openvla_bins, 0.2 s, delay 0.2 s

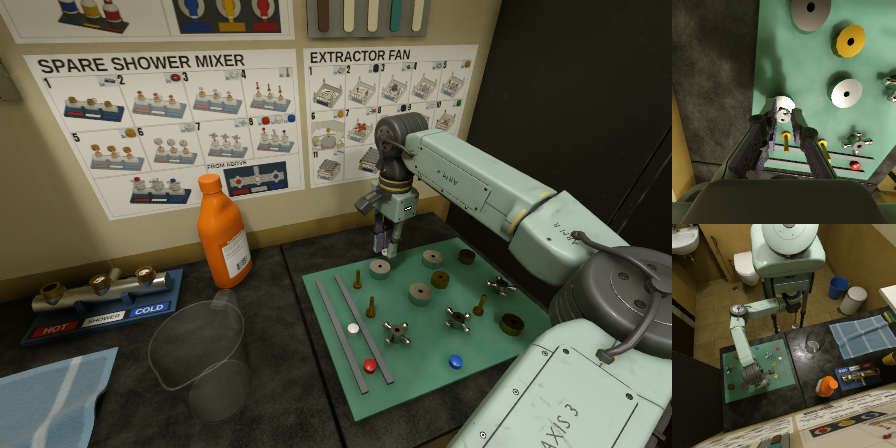R 113 49 638, 1 82 57, 50 49 -71, 18. Base. Head -13 34. Camera 488, 0 -83 -56

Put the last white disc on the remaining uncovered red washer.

93 129 113 128 128 129 30 128 128 128 128 128
